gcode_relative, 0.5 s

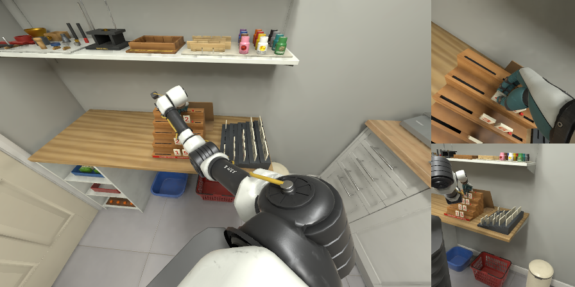R 690 -389 205, 19 10 -98, 72 -69 7, 2, tips 14 37 125, 23 55 125, 5 53 125, -10 43 56, -22 42 51. Base. Head -45 46. Camera 51 -61 686, 49 -49 -72, -70 -71 0

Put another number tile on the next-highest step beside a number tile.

G91 G1 X-0.1 Y0.0 Z-1.2 A0.0 B0.0 C0.0 S0.4
M100 (thumb) -0.3 -7.9 2.6
M100 (index) 0.6 1.5 0.7
M100 (middle) 0.2 4.5 2.1
